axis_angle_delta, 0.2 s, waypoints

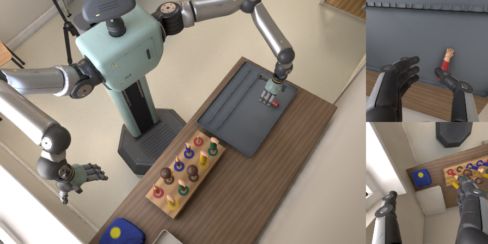R 431 -440 463, 0 0 -100, 0 100 0, 126, tips 0 -75 145, 23 74 147, 0 74 147, -23 74 147. L 506 481 84, 2 -21 -98, -24 95 -21, 31, tips 0 25 145, 23 -24 147, 0 -24 146, -23 -24 147. Base. Camera 882 -292 1454, -37 24 -90, 64 76 -6

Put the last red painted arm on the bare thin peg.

right position: 0.0 0.0 0.0; index: 0.0 0.0 0.0; middle: 0.0 0.0 0.0; ring: 0.0 0.0 0.0
left position: 0.0 2.6 -1.4; rotation: 0.68 -0.50 -0.53 8.5; gripper: 3.1; thumb: 0.0 0.0 0.0; index: 0.0 0.0 0.0; middle: 0.0 0.0 0.0; ring: 0.0 0.0 0.0
base: 0.0 0.0 0.0
